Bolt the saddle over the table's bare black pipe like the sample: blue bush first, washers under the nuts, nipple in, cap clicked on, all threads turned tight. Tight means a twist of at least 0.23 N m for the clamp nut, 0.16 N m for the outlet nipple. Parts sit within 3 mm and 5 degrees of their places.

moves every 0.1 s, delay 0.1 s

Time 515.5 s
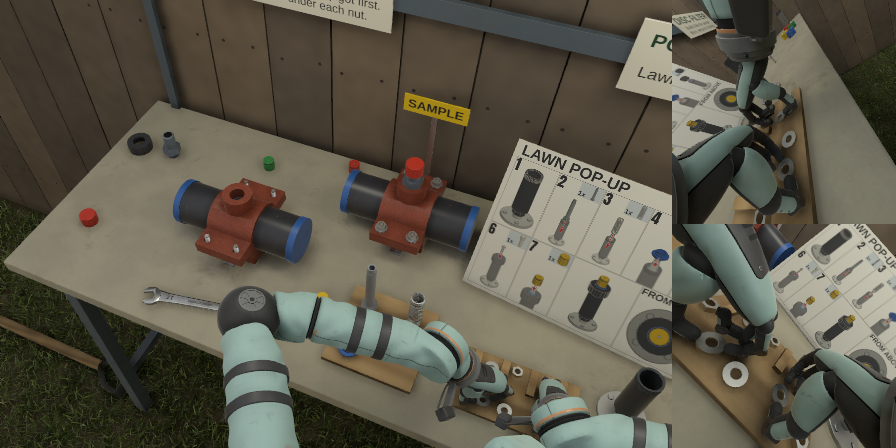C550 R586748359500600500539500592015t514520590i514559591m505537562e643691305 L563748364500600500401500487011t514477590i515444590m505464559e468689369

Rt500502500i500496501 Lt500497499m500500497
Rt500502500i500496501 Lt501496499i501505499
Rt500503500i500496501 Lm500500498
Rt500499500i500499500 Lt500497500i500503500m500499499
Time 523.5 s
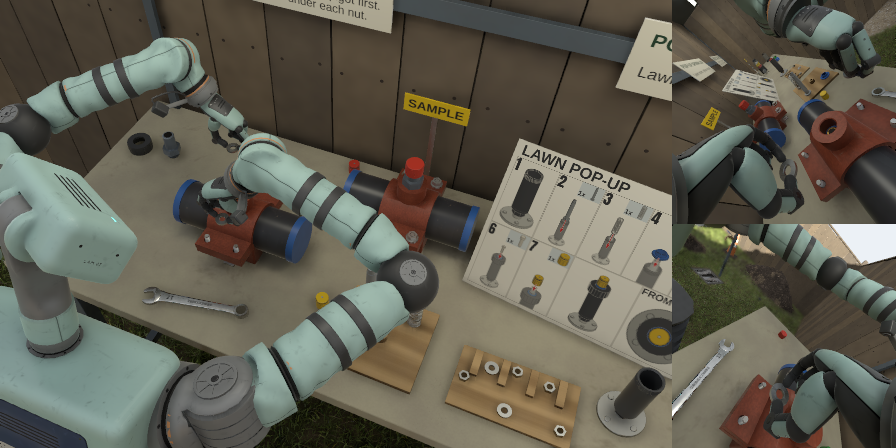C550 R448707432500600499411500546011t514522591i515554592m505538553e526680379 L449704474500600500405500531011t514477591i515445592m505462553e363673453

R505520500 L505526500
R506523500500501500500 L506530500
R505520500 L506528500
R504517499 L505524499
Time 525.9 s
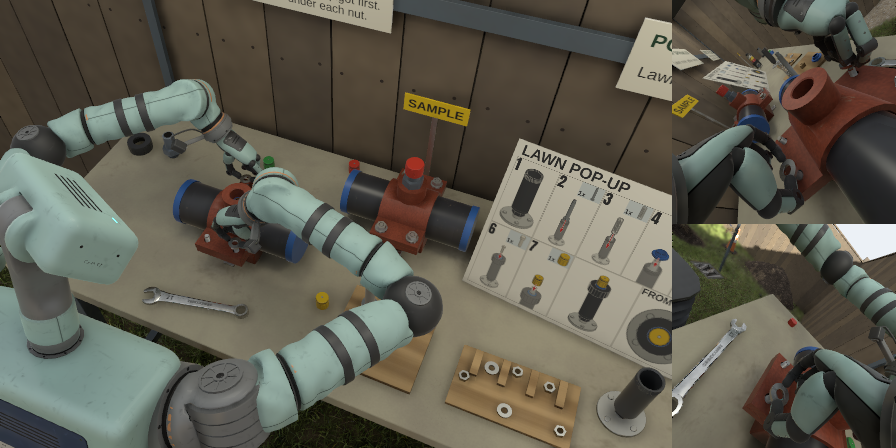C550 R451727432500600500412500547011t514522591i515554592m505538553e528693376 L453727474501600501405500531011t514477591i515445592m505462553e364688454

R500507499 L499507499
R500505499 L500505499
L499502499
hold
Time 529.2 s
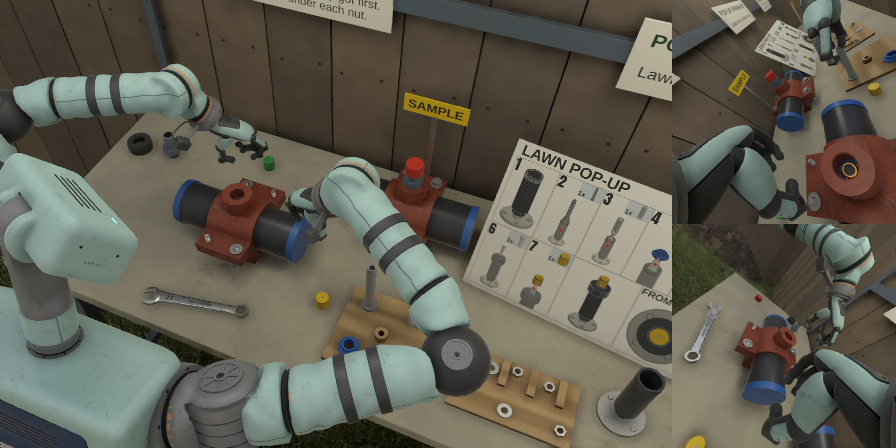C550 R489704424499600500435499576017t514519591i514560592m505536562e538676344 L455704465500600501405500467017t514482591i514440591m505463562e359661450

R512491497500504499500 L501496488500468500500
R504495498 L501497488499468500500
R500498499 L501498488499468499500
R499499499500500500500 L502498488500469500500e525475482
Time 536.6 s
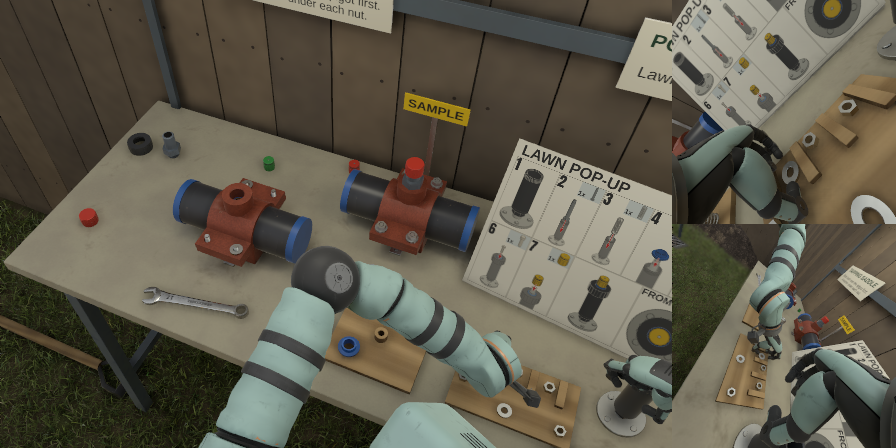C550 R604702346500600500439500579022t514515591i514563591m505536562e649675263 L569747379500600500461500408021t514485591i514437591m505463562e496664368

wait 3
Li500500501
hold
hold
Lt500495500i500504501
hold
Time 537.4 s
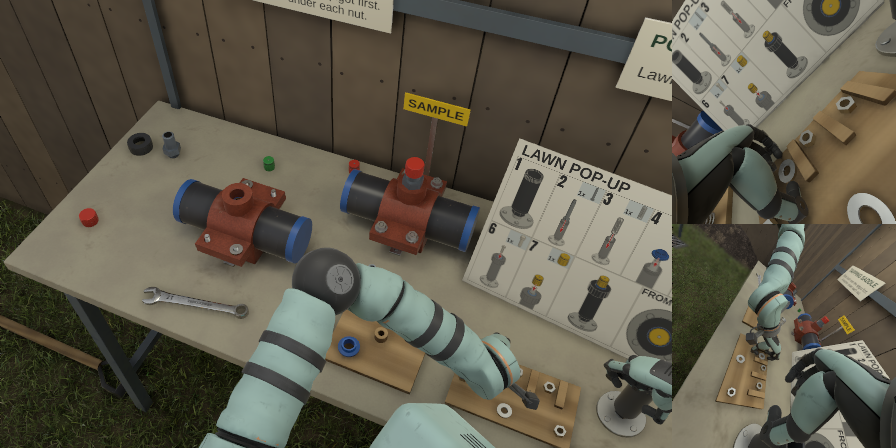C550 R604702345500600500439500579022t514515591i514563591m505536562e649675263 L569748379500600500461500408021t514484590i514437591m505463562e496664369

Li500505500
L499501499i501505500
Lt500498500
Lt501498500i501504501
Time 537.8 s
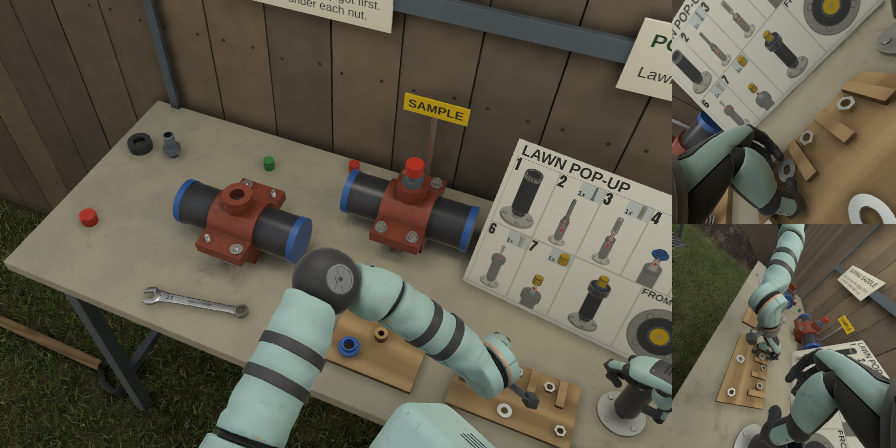C550 R604702345500600500439500579022t514515591i514563591m505536562e649675263 L569748379500600500461500408014t513480590i514443591m505463562e496665369

Lt501497500i500504501
Lt501500500i500500501
Lt500499499i500502499
Lt500498499m500500498
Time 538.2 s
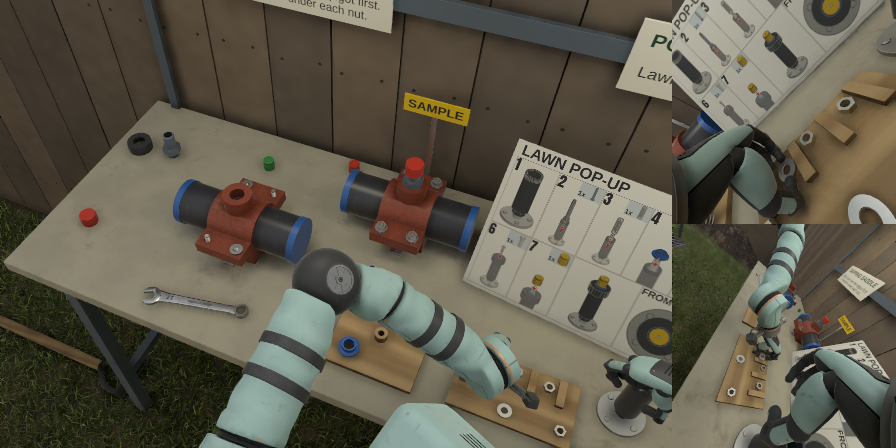C550 R604702346500600500439500579022t514515591i514563591m505536562e649675263 L569748379500600500461500408012t514479590i515445591m505463562e496665369

L498500499t500496499i500503499m500500497
Lt500497500
Li500504500m500500498
L499499500m500500498
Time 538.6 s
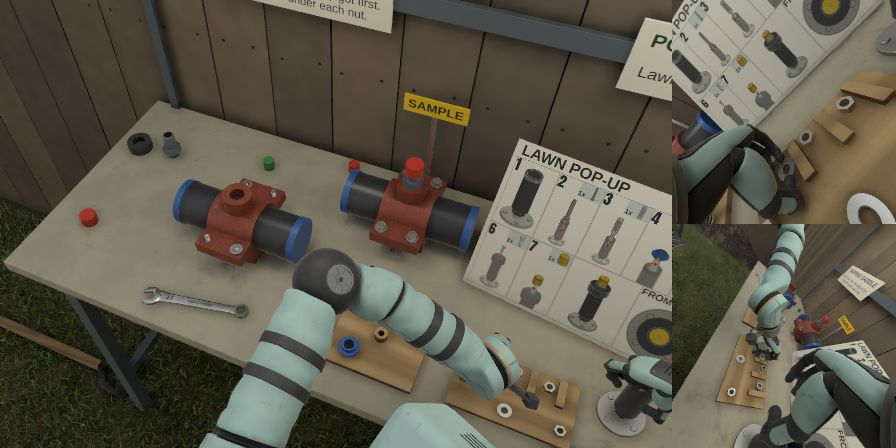C550 R604702345500600500439500579022t514515591i514563591m505536562e649675263 L569748379500600500461500408011t514477590i515445591m505463559e496665369

L499498500
L498497500
L498496499
L499496499
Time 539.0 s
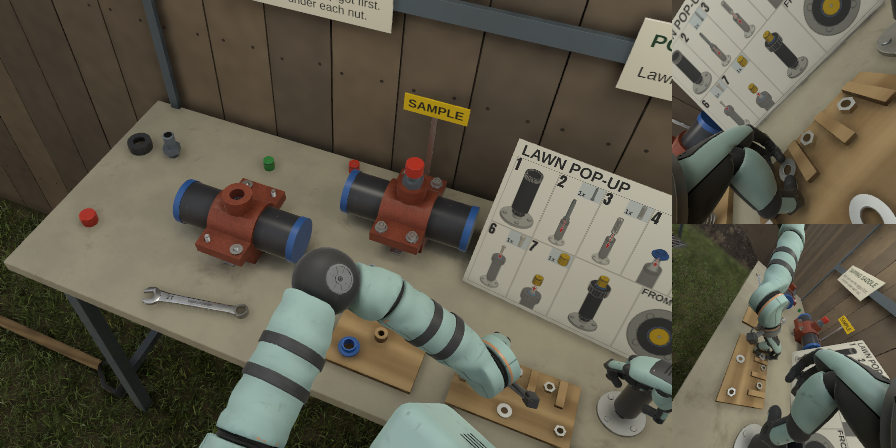C550 R604702346500600500439500579022t514515591i514563591m505536562e649675263 L569747379500600500461500408010t514478591i515445591m505463557e496664369

R493504501 L499494499t500495498i501505498
R484514505 L499491499
R476523510 L496485500500503500500t500494498i501506498m500500498
R470528513 L493477503500510500500t500493497i501507497e482488503
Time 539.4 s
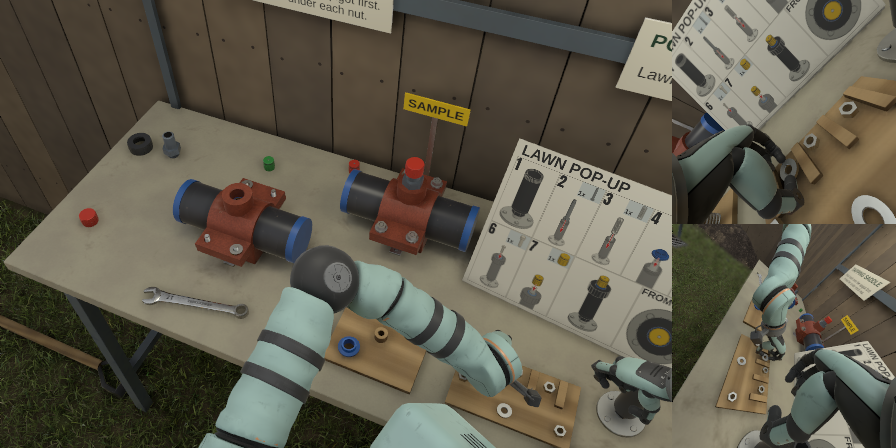C550 R598709348500600500439500579022t514515591i514563591m505536562e649678268 L568744379500600500459500409010t514477591i515445592m505463557e494662368

R466531514 L490469504500516500500e472484504
R466532514 L487464504500519499500t501492496i502509496m500499498
R468532512 L486463504499520500500
R470529511500501500500 L488464505499519500500
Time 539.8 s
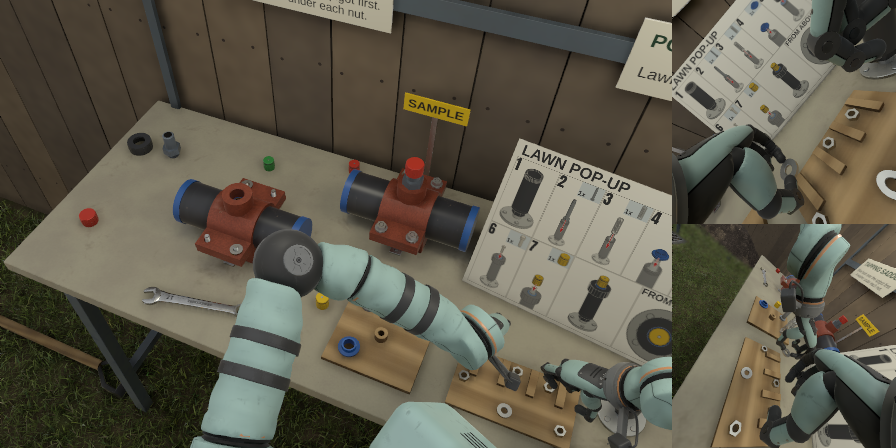C550 R584723354500600500439500579022t514515591i514563591m505536562e646686281 L564729381500600500436500423010t514477591i515445592m505463554e480655370

R473525511 L489468504500518500500
R477522510 L490472503500516500500
R480519508 L492475503500513500500t500492497m500500499
R483515506 L493479502500511500500
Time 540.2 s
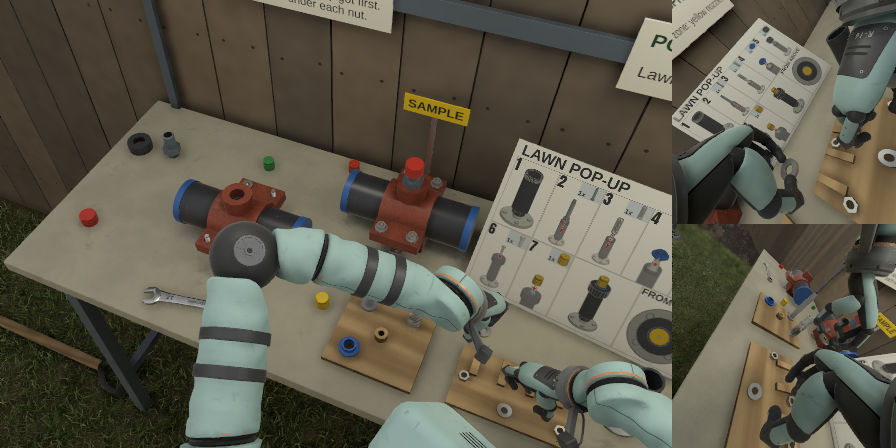C550 R574734359500600500440500580022t514515591i514563591m505536562e642694291 L560717383500600500420500440010t514477591i515445592m505462554e468653370

R489510504 L495485501500508500500
R495504501
L499498499
hold
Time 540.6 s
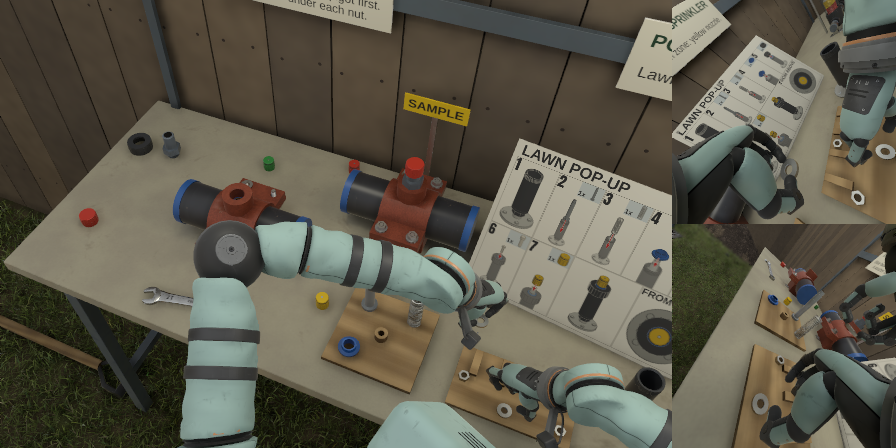C550 R571737360500600500440500580022t514515591i514563591m505536562e641696293 L558713384500600500416500446010t514477591i515446592m505462553e466652370

hold
hold
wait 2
R499506498
R500513498
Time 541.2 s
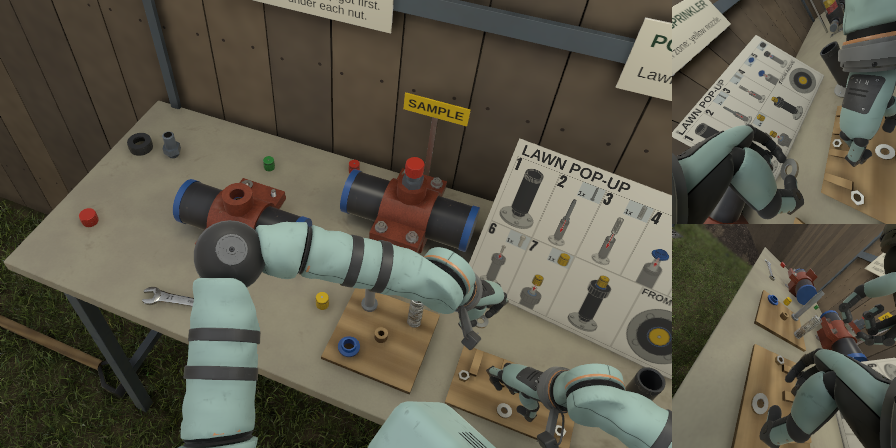C550 R571738360500600500440500580022t514515591i514563591m505536562e641697293 L558713384500600500416500446010t514477591i515446592m505462553e466652370

R500515499
R499514499
R499512499
R500510499
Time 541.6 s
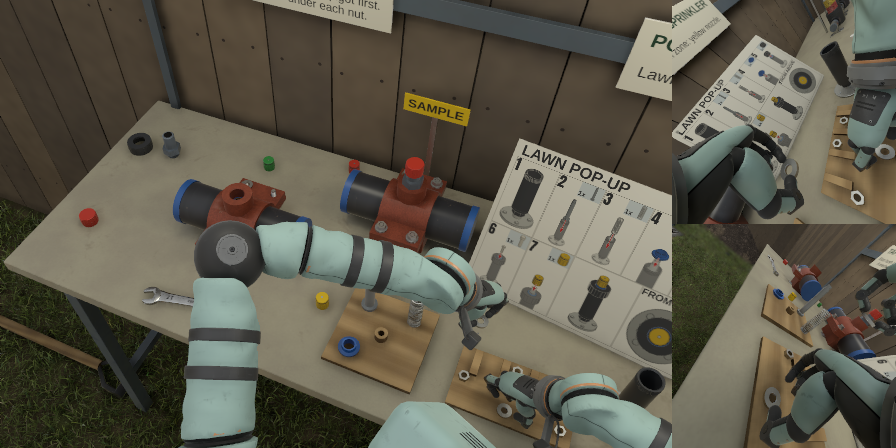C550 R571745359500600500440500580022t514515591i514563591m505536562e641701292 L558714384500600500416500446010t514477591i515446592m505462553e466652370

R499508499
R499506499
R499503499
hold
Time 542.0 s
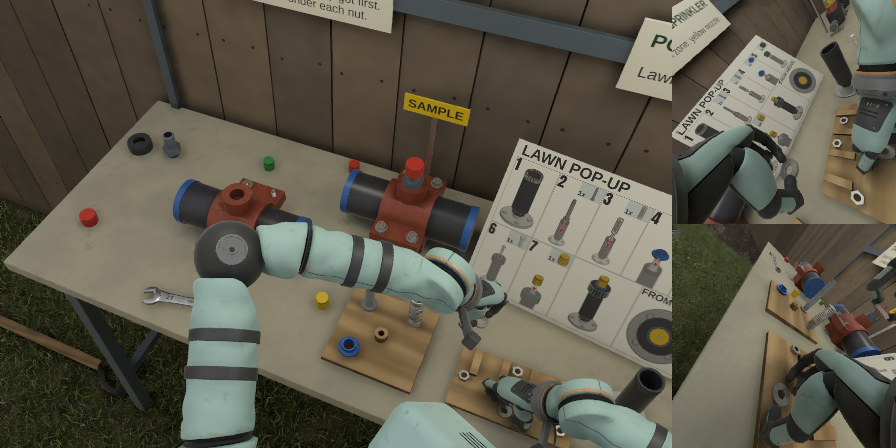C550 R571748359500600500440500580022t514515590i514563591m505536562e640703292 L558713383500600500416500446010t514477591i515446592m505462553e466652370

Ri500500501
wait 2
Rt500505500i500496501
hold
Ri500496501
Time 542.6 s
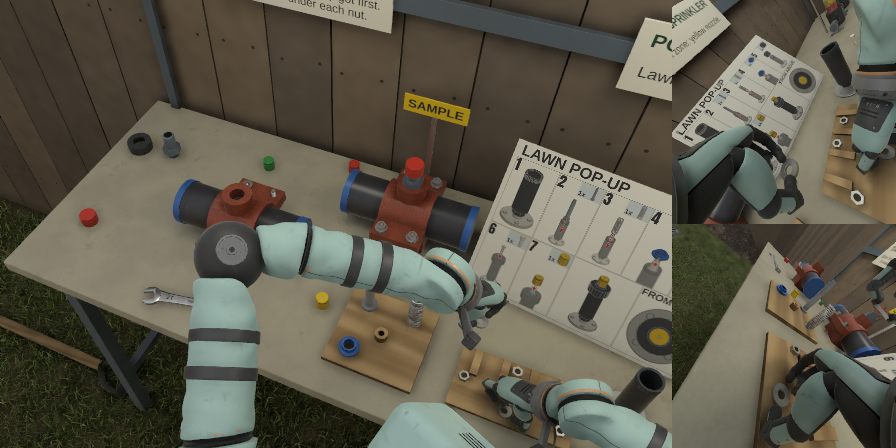C550 R571748360500600500440500580018t514518590i514561591m505536562e640703292 L558714384500600500416500446010t514477591i515446592m505462553e466652370

Rt501503500i501496501
Ri501496500
Ri500496500
Rt500502500i500496501
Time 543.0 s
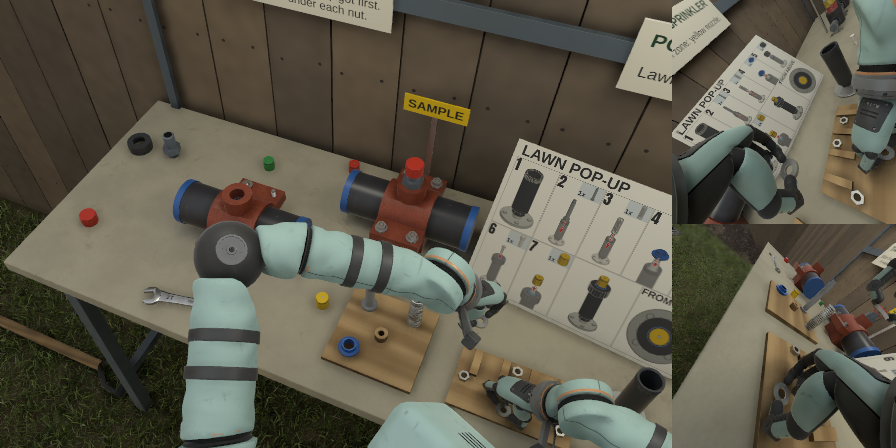C550 R571748359500600500440500580013t514521590i515557591m505536562e640703292 L558714383500600500416500446010t514477591i515446592m505462553e466652370

Rt500503500i500496501
R500500499t500500499i500499500
Rt500502499i500498499m500500498
Rm500500497 L497498495500505500500
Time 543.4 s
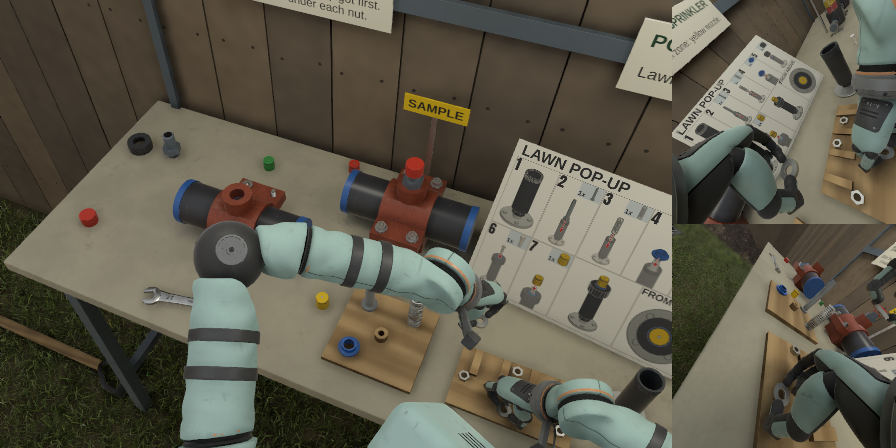C550 R571748360500600500440500580012t514522590i515556591m505536562e640703292 L558714384500600500416500446010t514477591i515446592m505462553e466652370

Rt500504499i500497499 L493495488500513500500
Rm500500497 L489493481500519500500
R499499499 L487493477500524500500
R500498499i501496499 L486492475500527500500
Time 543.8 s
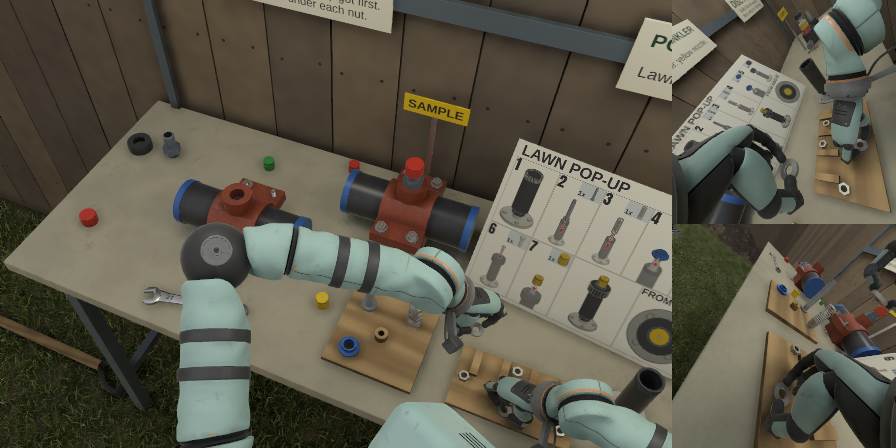C550 R571748359500600500440500580011t514523590i514556591m505537559e640703292 L555712378500600500406500466010t514477591i515446592m505462553e461654370

R500497499m500500499 L486492474499528500500
R499496499 L486492474499527500500
R499495499t501504499i501495499m500500498 L486492476500526500500
R499493499t501505498i501494498 L488494478500523501500e495507502
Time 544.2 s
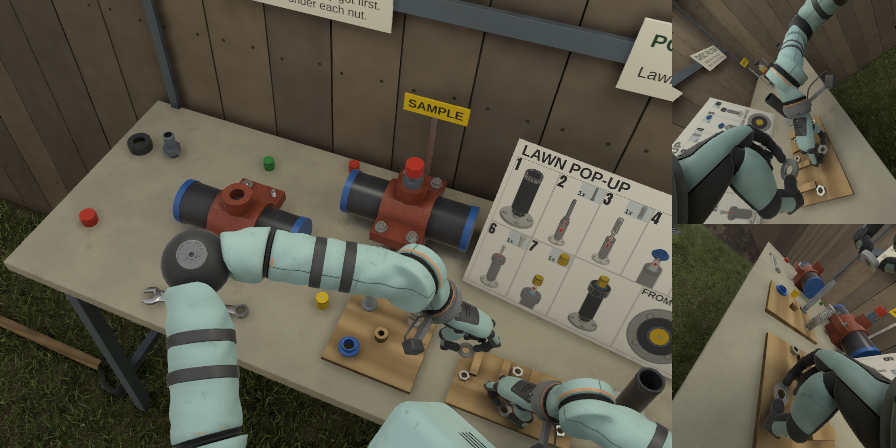C550 R571747359500600500440500580011t514523590i515556591m505537557e640702292 L549709366501600501401500511010t514477591i515446592m505462553e453659372

R500491499t501506498i501493498m500500498 L490494481499520501500
R501486504500498500500t501507497m500500498 L493495487499514500500
R501479513500494500500 L497498494
R502472521500491500500i501492496m500501498
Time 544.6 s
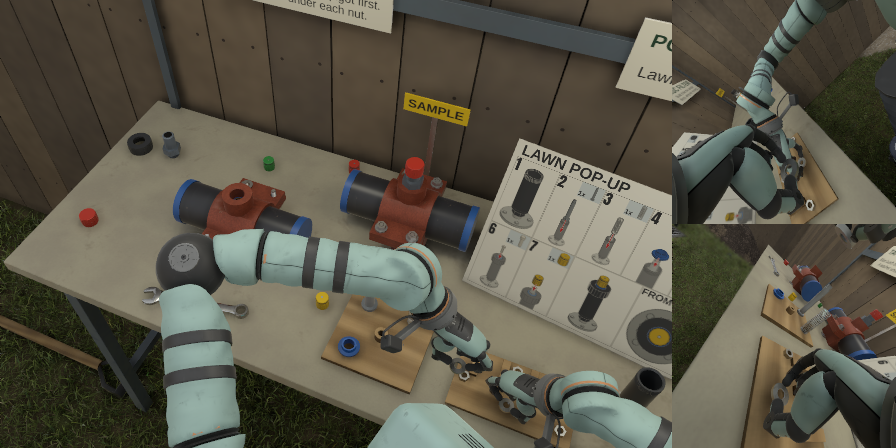C550 R571742361500600500438500578011t515523590i515555592m505537555e640700292 L546707360500600500405500531010t514477591i515446592m505462553e451661372

R503466526500489500500 L499499499
R504462528500488500500t500508497
R504462528500488500500 L499498499500501500500
R504463527501489500500
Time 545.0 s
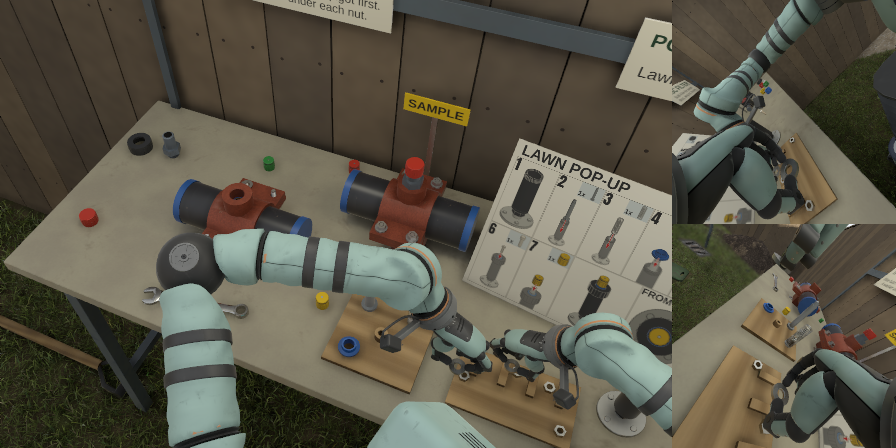C550 R573726374500600499424500565011t515523590i515555592m505538553e635691303 L546707360500600500405500531010t514477591i515446592m505462553e451661372

R503466525501489500500
R503469522501490500500
R503473520501492499500
R502477517500493499500
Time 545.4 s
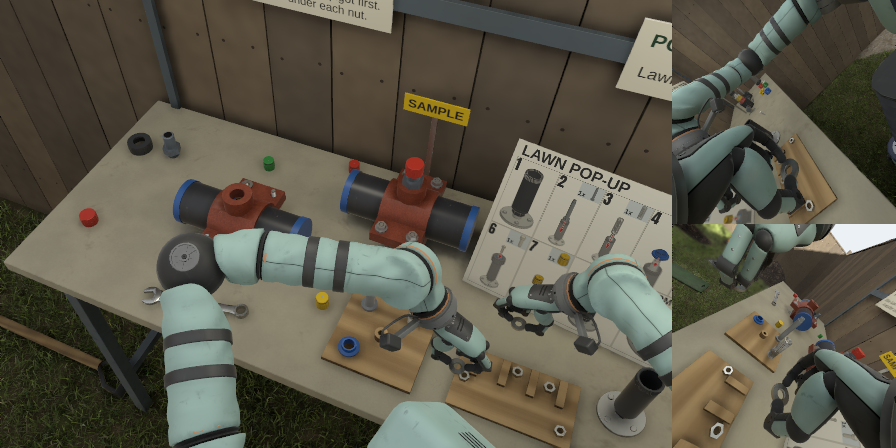C550 R575713385500600500415500552011t514523591i515555592m505538553e627686311 L546707360500600500405500532010t514477591i515446592m505462553e452661372

R502480513500494500500
R501486508501496500500
R501493503
hold
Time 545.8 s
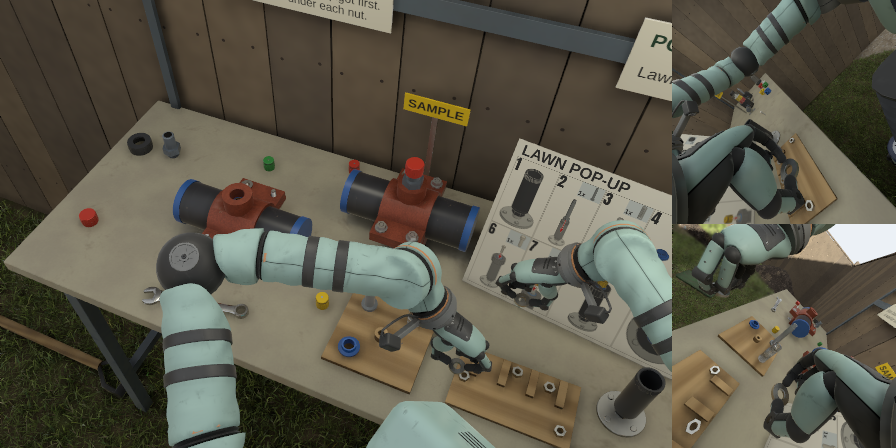C550 R575707390500600500412500547011t514523591i515555592m505538553e622683315 L546707360500600500405500532010t514477591i515446592m505462553e452661372

hold
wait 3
R500499498
hold
hold
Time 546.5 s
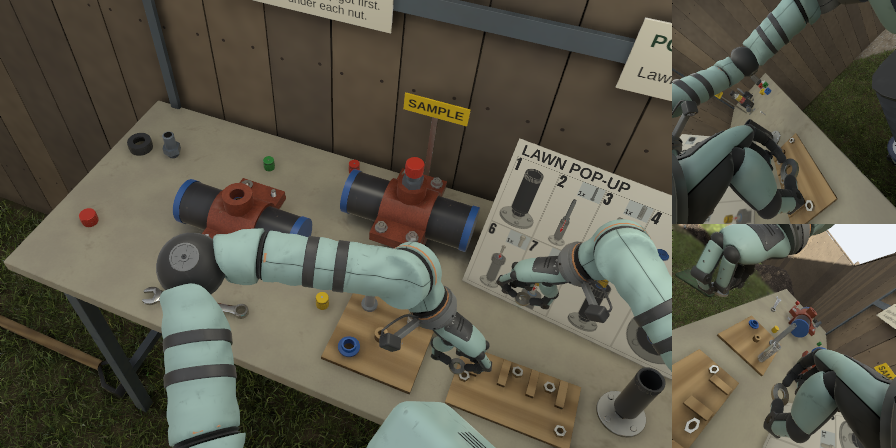C550 R575707389500600500412500547011t514523591i515555592m505538553e623683315 L546707360500600500405500532010t514477591i515446592m505462553e451661372

hold
B500502500
B502507500
B504514500
B505522500
